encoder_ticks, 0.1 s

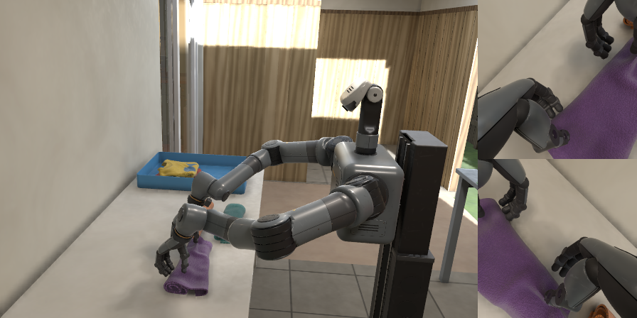R joints 67 47 -75 95 61 -60 53, 623 -59 861, -22 1 -97, 94 28 -21, 34, tips 17 22 124, 26 72 125, 6 72 125, -15 73 121. L joints 68 56 -81 101 61 -54 54, 619 115 857, -19 0 -98, -95 26 18, 32, tips 17 -23 124, 26 -73 125, 6 -72 125, -15 -71 121. Torso joints 629. Base. Camera 312 1264 1605, 10 -95 -30, -99 -11 3
2806,2581,1190,3131,2742,1367,2651,34,17,22,124,26,72,125,6,72,125,-15,73,121,2819,2688,1131,3193,2741,1436,2663,32,17,-23,124,26,-73,125,6,-72,125,-15,-71,121,629,0,0,2048

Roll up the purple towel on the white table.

2799,2606,1189,3178,2695,1371,2685,34,17,22,124,26,72,125,6,72,125,-15,73,121,2808,2710,1132,3235,2679,1438,2704,36,16,-21,124,26,-73,125,6,-73,125,-15,-73,121,628,0,0,2048
